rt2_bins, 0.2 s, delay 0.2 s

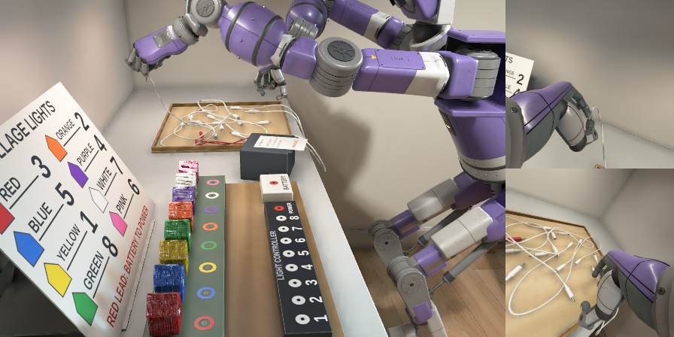R 501 -183 87, 0 0 -100, 63 -78 0, 34, tips 15 13 111, 15 81 111, 6 43 74, -10 41 66. L 821 75 233, 39 -55 -74, -82 -57 0, 1, tips 18 -34 107, 19 -55 109, 6 -45 62, -10 -43 56. Base. Camera 616 1199 465, -4 -92 -40, -100 5 -1

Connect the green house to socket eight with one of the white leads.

0 130 128 117 128 128 104 181 129 133 125 129 123 125 128 128 128 128 128 128 128 128 128 128 128 128 255 128 128 128 128 128 128 128 128 128 128 128 128 128 128 128
